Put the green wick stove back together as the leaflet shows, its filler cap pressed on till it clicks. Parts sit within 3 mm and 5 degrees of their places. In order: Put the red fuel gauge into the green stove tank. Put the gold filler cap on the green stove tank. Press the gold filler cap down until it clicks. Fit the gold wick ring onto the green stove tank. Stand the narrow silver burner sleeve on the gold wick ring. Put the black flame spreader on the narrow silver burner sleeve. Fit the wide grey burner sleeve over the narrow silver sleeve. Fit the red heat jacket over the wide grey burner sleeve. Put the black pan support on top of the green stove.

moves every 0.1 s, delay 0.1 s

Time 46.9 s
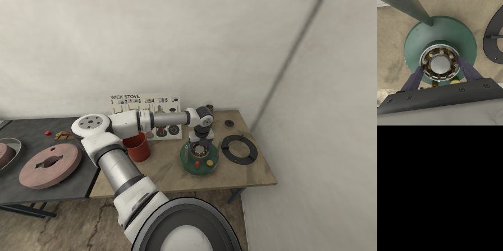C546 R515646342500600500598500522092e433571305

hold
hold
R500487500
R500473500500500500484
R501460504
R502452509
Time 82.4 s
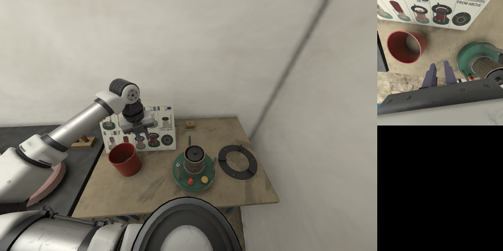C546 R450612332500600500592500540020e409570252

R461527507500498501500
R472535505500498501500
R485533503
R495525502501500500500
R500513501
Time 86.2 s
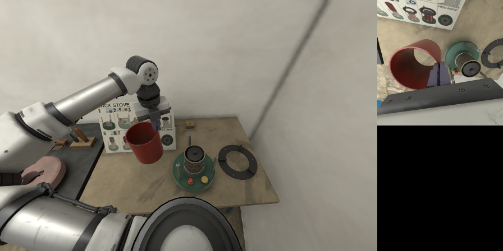C546 R471594332500600500590500544004e414553261

R542463497
R541464496
R542464495
R543466496
R545472496e523483529
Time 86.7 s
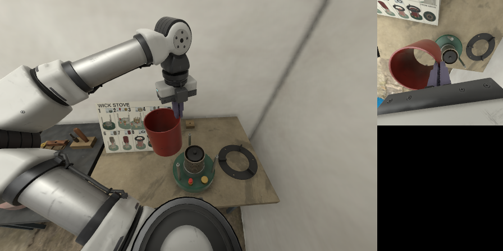C546 R494575330500600500590500544004e423541274

R548487496e521498538
R549504496e522501538
R541523496e516510534
R529535497500500500500e509520530
R515535498
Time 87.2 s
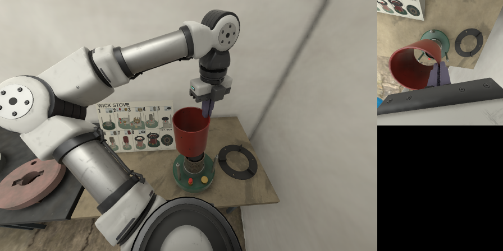C546 R517576327499600500590500543004e435538292

R505526499
R501514499
hold
R500500500500500500500
hold
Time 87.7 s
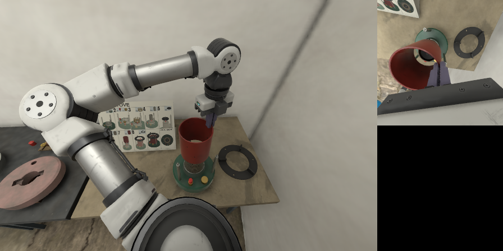C546 R520586327500600500590500544004e435544297

R499501500
R500511500499500502500
R501523500498500502500
R501533500
R500540500
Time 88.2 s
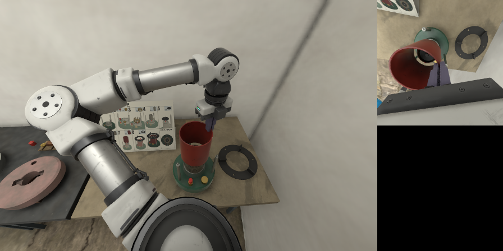C546 R520593327499600499590502544004e435546298

R500542500500500501500
R500542500
R500538499
R500531499
R500522500
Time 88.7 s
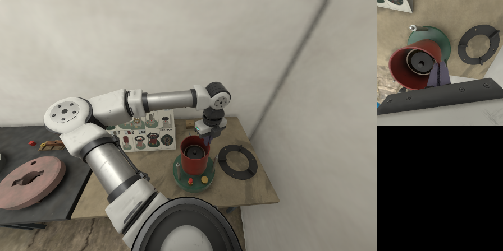C546 R520615327498600499590502544004e433555301

R500513500
R500506499
hold
R500499500
hold
hold
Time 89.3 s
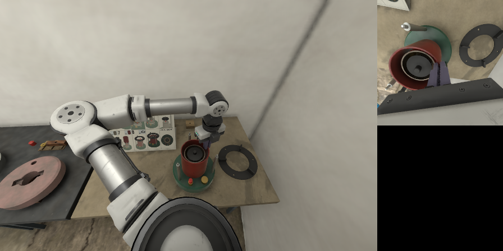C546 R520620327498600499590502544004e433558302

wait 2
R499501500
R499502501
R500504500
R500504500
R500504500
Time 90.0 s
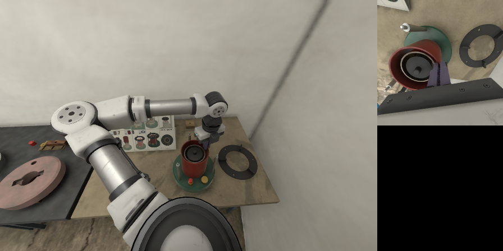C546 R520621327498600499590502544004e433558302

R500504500
R500504500
R500503500
R500499500
hold
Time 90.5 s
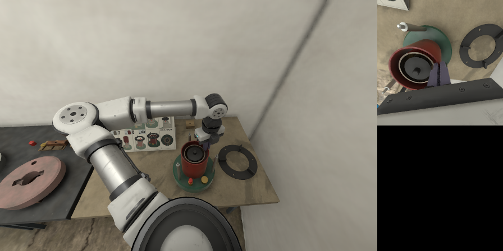C546 R520623327498600499590502544004e433559303

hold
hold
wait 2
R499500500500500500510
hold
hold
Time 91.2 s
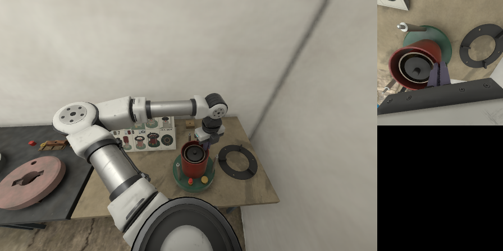C546 R520623327498600499590502544004e433559302

hold
hold
hold
hold
hold
R500487500501500499500
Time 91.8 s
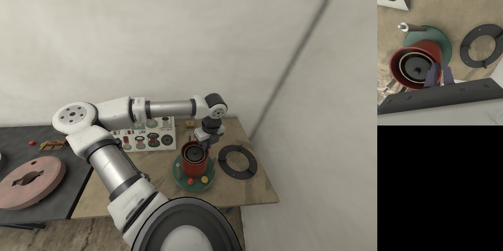C546 R520623327498600499590502544014e433559302

R502473501501500498540
R508461503501502499540
R517457505500505500540
R529465508500510500540
R539479511500516500540
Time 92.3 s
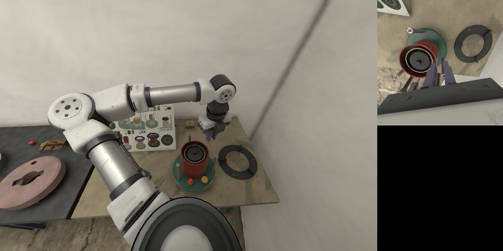C546 R525606329500600500592500539025e436553303

R543497512500519500532
R541513512500518500500
R533531510500514500500
R524544507500509500500
R514552504500505500500
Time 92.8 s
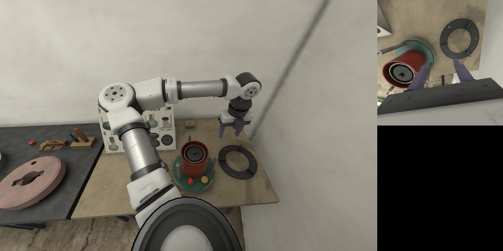C546 R544611334499600500599501511064e454554318

R507555502
R505556501501501499500
R504556501
R503554500
R501551500500500500500
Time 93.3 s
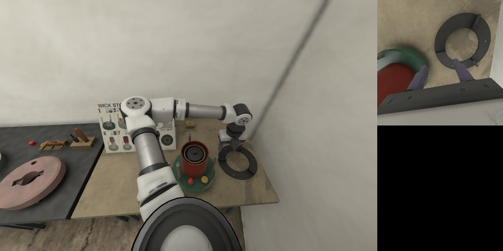C546 R548641335500600500600500507064e458568324

R500541500
R500529500
R500514500
R500504500
hold
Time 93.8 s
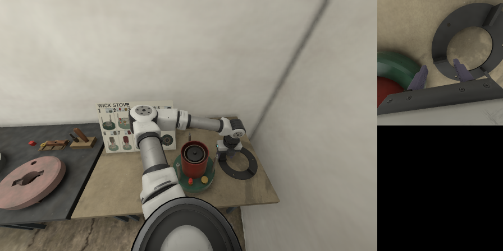C546 R548657335500600500600500508064e460578326

hold
R500510500500501500500
R500520500
R500523500500501500500
R500519501
R500513500
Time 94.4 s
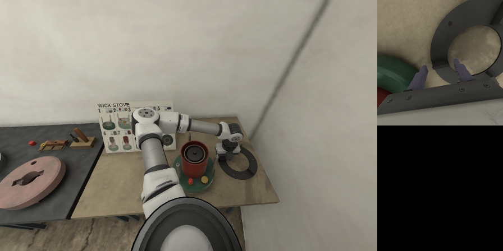C546 R548665335500600500600500506064e461581326

R500508500
hold
hold
R500500500500500500460
R500500500500500500460
R500500500500500500460
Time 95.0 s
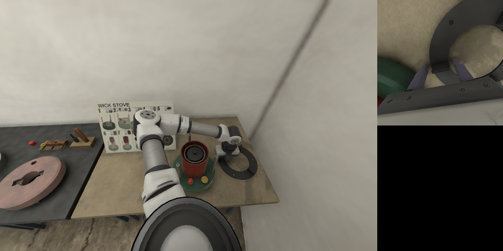C546 R548668335500600500600500506064e462583326

hold
R500500500500500500460
R500500500500500500462
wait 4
R500488500
R500474500
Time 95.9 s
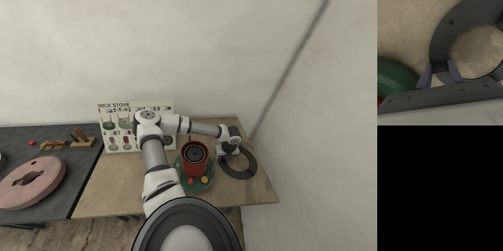C546 R548668335500600500600500506038e462583326

R501458500
R500448500
R499444500
R498445500
R498445500e493478493
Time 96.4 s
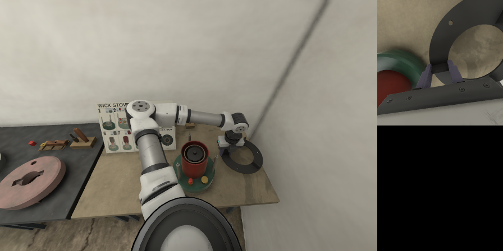C546 R548646335499600500600501506038e460571325

R497445500e492479492
R491446499500501499500e489478489
R484449498500502499500e484478485
R473457496500503499500e475484480
R462466495500505499500e466490474
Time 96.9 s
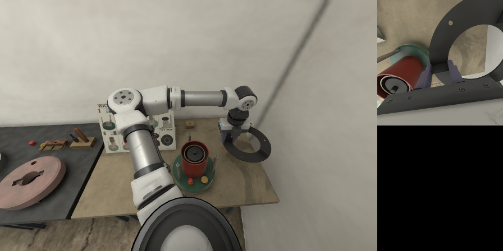C546 R544618335499600500600501504038e454558319

R454472494500507500500
R451476494500508500500
R450478493500509499500
R450478493500510499500
R450478493500509500500e466505461
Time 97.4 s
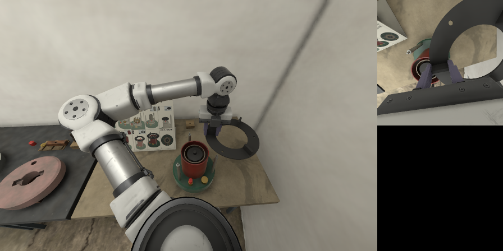C546 R521603332500600500599500490038e435556303

R450481493500509500500e470494454
R449492493500509500500e471497451
R450504493500507499500e474499449
R459521495499505499500e478508458
R470533496499503500500e483517471
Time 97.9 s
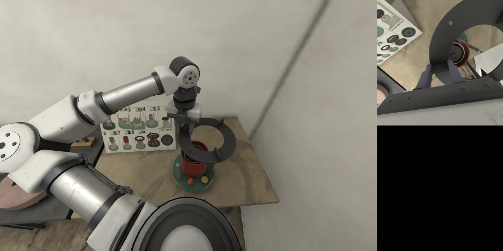C546 R494597328499600501596501473038e419556279

R484534497
R494525499500501499500
R499513500
hold
hold
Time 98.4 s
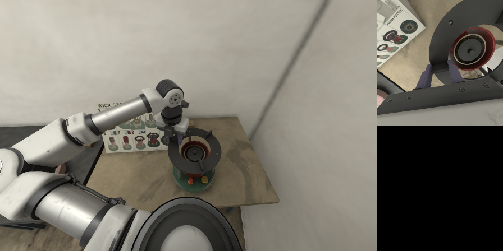C546 R485611327499600500595501470038e414563272

hold
R501499500499499497500
R502500500499499496500
R502501500499500496500
R501503500
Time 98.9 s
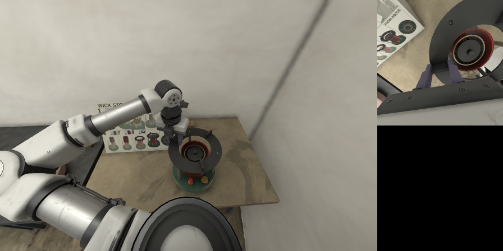C546 R486611327502600500595498470038e414564271

R500504500
R500504499
R501504499
R501504500
R500503500
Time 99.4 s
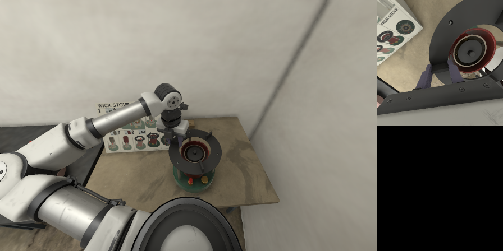C546 R486614327502600499595498470038e413566271

R500503500
R500503500
R501504500
R501504500
R500504499
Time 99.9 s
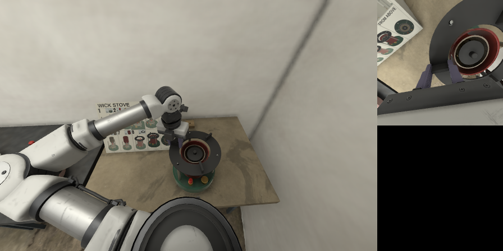C546 R486616327502600499595498470038e413567271

R500503499
R500499500
hold
hold
hold
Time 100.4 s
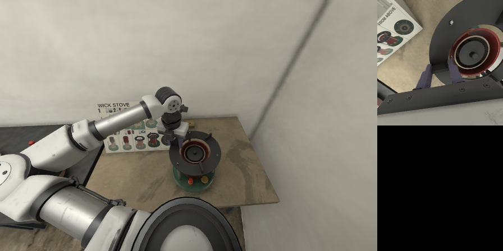C546 R486616327503600499595497470038e413568271

hold
hold
R500500499500500500514
hold
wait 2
R500499500
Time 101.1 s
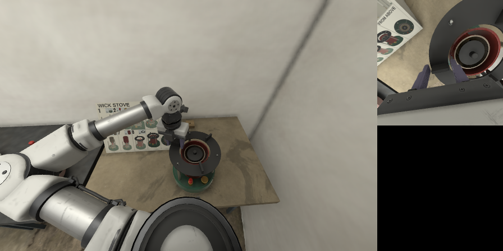C546 R486617327502600500595498470052e413567271

hold
hold
hold
R500491500500500501500
R500481500501500503500
R500470500
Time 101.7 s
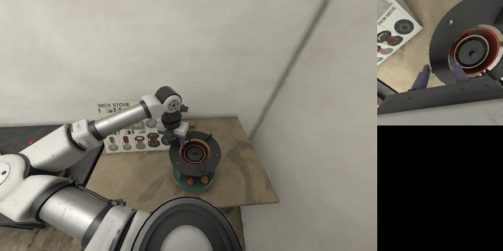C546 R486615327502600499595498470052e413567271

R500464500
R499461501
R500464500
R500471500
R500480500
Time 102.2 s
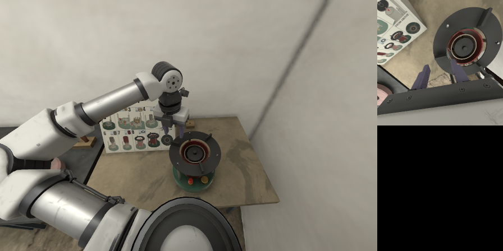C546 R486597327500600501595500470052e416557272

R500490500
hold
hold
hold
hold
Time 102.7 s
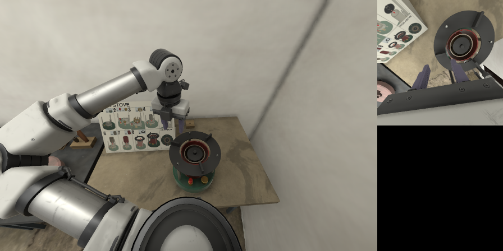C546 R486591327500600500595500470052e416555272

hold
hold
hold
hold
hold
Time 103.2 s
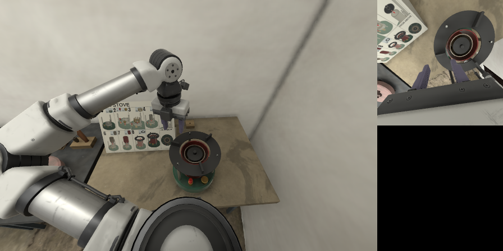C546 R486591327500600500595500470052e416555272

hold
hold
hold
hold
hold
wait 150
done
